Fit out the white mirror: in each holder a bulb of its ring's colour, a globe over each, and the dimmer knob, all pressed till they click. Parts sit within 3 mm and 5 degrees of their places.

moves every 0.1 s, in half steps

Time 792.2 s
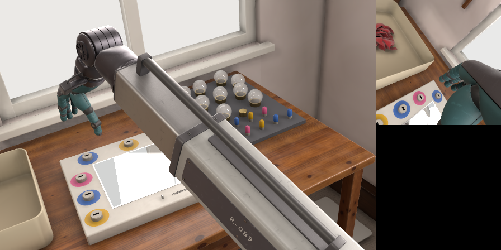C533 R429626457500600500423500564093t515490622i521603619m504605623r487605619l472601598e468585424

R500500502
R500500502m500499500
Ri498500500m500485501r500493502l500498501
Ri496500500m500461494r500464501l501481507
Ri495500500m501443477r501442485l504457503
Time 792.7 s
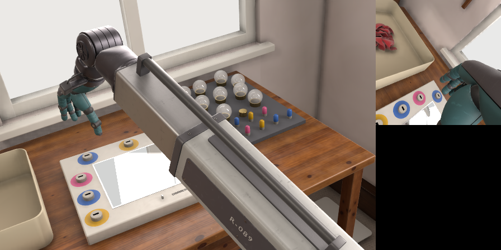C533 R429626457500600500423500564085t515490622i518603619m504576621r487581623l472589604e468585424

Rm502450466r503440464l509440482
Rm502472471r504463462l509453467
Rr503485473
Rm501497494r501497492l502495488
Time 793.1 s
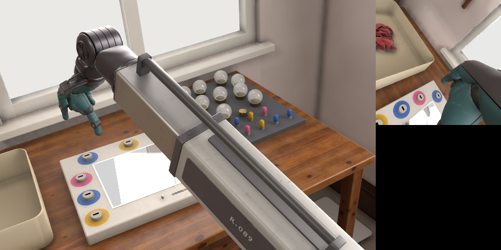C533 R429626457500600500423500564065t515490622i516603619m506537588r491532582l481533575e468585424

Rm500499498r500499494l502498494
R508504508t500504500i500497501
R517510519t500508500i499494502
R532518534500502500500t500510500i499491503r500500499
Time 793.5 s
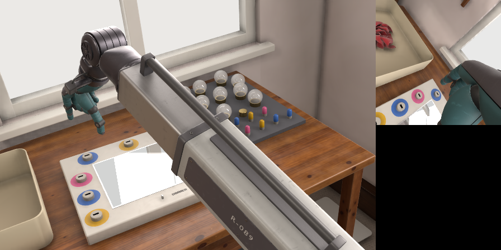C533 R431627459500600500423500564057t515496622i515599620m506536587r491531578l482532571e469586426

R546524546500504500500t500510500i500490503
R559530557500506500500t500510500i500490502
R569536566500506500500t500511500i500490502
R572536570500508500500t500510500i500489501
